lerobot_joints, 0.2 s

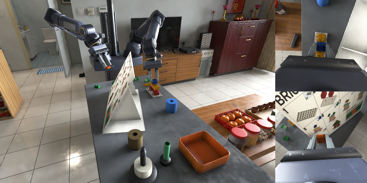R joints 50 40 67 101 124 -44 -3, 553 -207 200, 45 32 -83, 59 -81 1, 31. L joints -4 60 21 70 121 -46 42, 665 57 93, 39 -4 -92, -10 -99 0, 30. Torso joints 477. Base. Camera 1443 -394 483, -81 35 -47, 40 91 -2
{"right_j1.pos": 50.5, "right_j2.pos": 39.5, "right_j3.pos": 66.7, "right_j4.pos": 100.7, "right_j5.pos": 123.9, "right_j6.pos": -43.9, "right_j7.pos": -3.2, "right_grip.pos": 28, "left_j1.pos": -3.8, "left_j2.pos": 60.3, "left_j3.pos": 20.6, "left_j4.pos": 69.6, "left_j5.pos": 121.5, "left_j6.pos": -46.3, "left_j7.pos": 41.7, "left_grip.pos": 28, "t1.pos": 477.3, "forward.pos": 0.0, "left.pos": 0.0, "turn_left.pos": 0.0}

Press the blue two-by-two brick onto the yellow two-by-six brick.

{"right_j1.pos": 50.5, "right_j2.pos": 39.5, "right_j3.pos": 66.7, "right_j4.pos": 100.7, "right_j5.pos": 123.9, "right_j6.pos": -43.9, "right_j7.pos": -3.2, "right_grip.pos": 0, "left_j1.pos": -3.9, "left_j2.pos": 60.3, "left_j3.pos": 20.5, "left_j4.pos": 69.6, "left_j5.pos": 121.4, "left_j6.pos": -46.2, "left_j7.pos": 41.8, "left_grip.pos": 0, "t1.pos": 477.4, "forward.pos": 0.0, "left.pos": 0.0, "turn_left.pos": 0.0}
